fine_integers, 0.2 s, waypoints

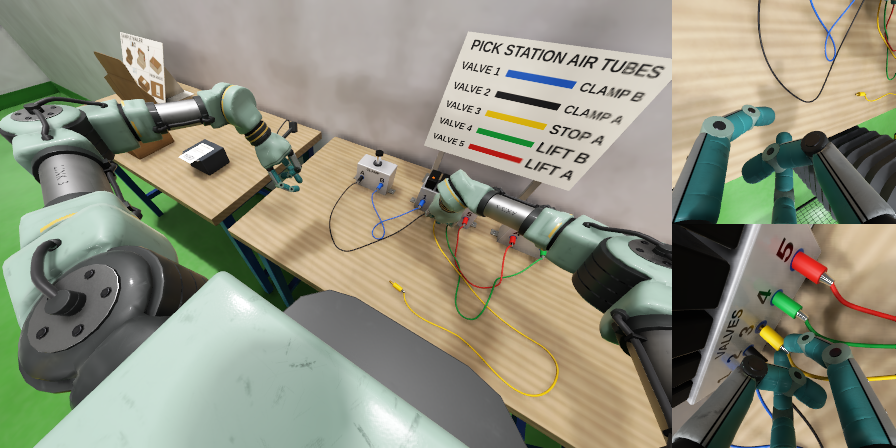R 665 9 51, 50 0 -87, -87 0 -50, 16, tips 0 28 102, 9 3 146, -9 3 146. L 444 394 176, 21 -46 -86, 36 -78 50, 28, tips 0 -28 103, 17 -9 146, -16 -9 146. Base. Head 33 52. Camera 89 44 608, 52 33 -79, 54 -84 0
66508,911,5056,-19318,19219,-5104,1570,0,2841,10151,943,305,14622,-872,298,14583,44386,39440,17621,25608,5620,1530,2839,0,-2838,10252,1687,-933,14637,-1649,-930,14632,0,0,0,5689,9049

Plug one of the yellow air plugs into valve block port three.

67161,759,5154,-19308,19184,-5126,108,0,2833,10169,-225,-52,14058,447,-156,13906,44423,39434,17601,25608,5620,1527,2839,0,-2831,10256,1706,-931,14647,-1705,-956,14637,25,1,-1,5689,9049
